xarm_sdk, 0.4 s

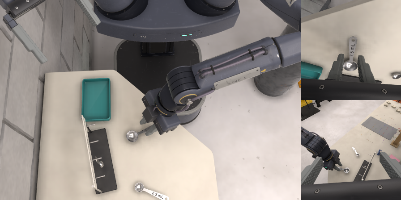R 410 -217 414, 64 51 -58, 67 -73 10, 110. L 475 -81 36, 16 -39 -91, 92 39 0, 26. Camera 724 -87 901, -36 2 -93, 5 100 0
right.set_servo_cartesian([410.3, -216.9, 413.7, 170.0, -54.2, 50.6])
right.set_gripper_position(850)
left.set_servo_cartesian([474.8, -81.3, 35.5, -179.8, 25.1, 113.2])
left.set_gripper_position(200)

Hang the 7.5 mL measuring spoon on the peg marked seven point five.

right.set_servo_cartesian([410.0, -216.9, 413.8, 169.9, -54.2, 50.7])
left.set_servo_cartesian([478.8, -90.1, 16.5, -180.1, 25.2, 113.4])
left.set_gripper_position(177)
